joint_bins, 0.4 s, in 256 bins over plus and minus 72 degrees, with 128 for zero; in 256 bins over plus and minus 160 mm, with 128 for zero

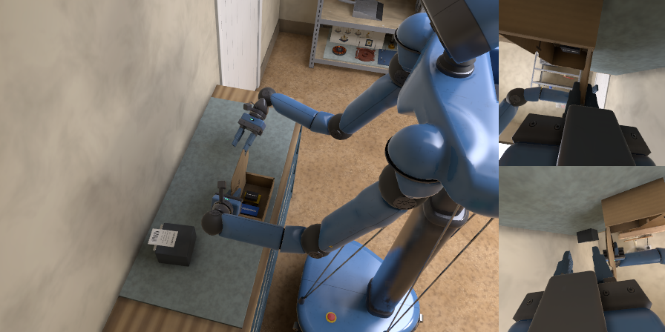R joints 19 19 75 63 -93 93, 586 -183 136, 27 85 -46, -95 30 0, 39. L joints 2 19 74 63 -97 91, 541 34 135, -6 -88 -46, 100 -6 0, 10. Torso joints 703. Base. Camera 280 836 1336, 16 -60 -78, -97 -26 0

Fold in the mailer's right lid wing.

123 125 133 128 123 128 107 128 128 128 128 128 128 0 128 128 128 128
